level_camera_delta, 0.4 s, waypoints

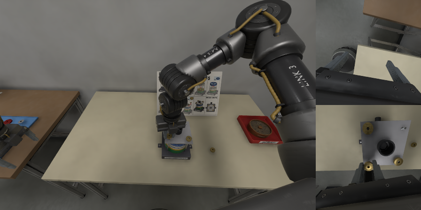R 50 486 309, 0 100 0, 98 0 17, 24. L -563 508 244, 0 100 0, 5 0 100, 110. Base. Camera 1520, 0 69 72, 100 0 0

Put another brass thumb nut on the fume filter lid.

R500506501500500500491 L500500500 B500500500
